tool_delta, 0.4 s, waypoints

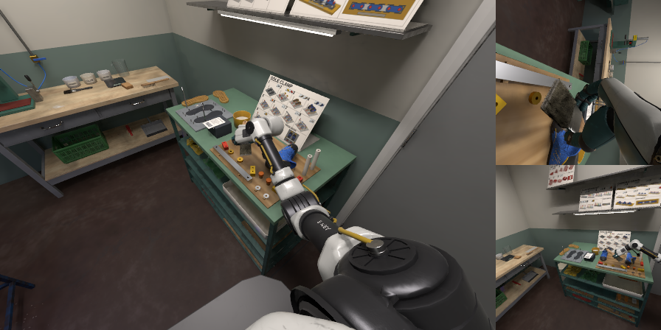R -15 527 675, 4 75 66, -100 5 0, 44, tips 15 15 124, 24 74 126, 6 73 125, -10 43 56, -22 42 51. Base. Head -30 45. Camera 670, 0 71 70, 100 0 0

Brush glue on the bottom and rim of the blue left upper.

R499506503500500500484t504531493i498483496m500487496r500499500l501500500 B562491534 E501500
